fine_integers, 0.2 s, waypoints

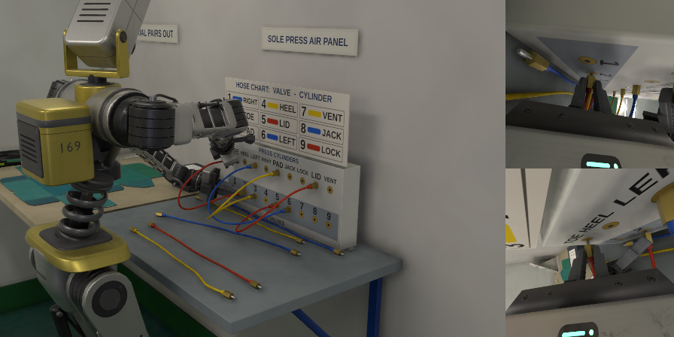R 591 243 169, 59 59 -55, -2 -67 -74, 15. L 593 201 65, 54 -82 -19, -2 -24 97, 15. Base. Camera -528 -1244 617, 61 75 -25, 77 -63 1
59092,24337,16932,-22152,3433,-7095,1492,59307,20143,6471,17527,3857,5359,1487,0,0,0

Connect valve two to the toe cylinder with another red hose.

60040,24179,16900,-22140,3443,-7116,23,59682,20092,6476,17514,3931,5411,18,-22,0,4
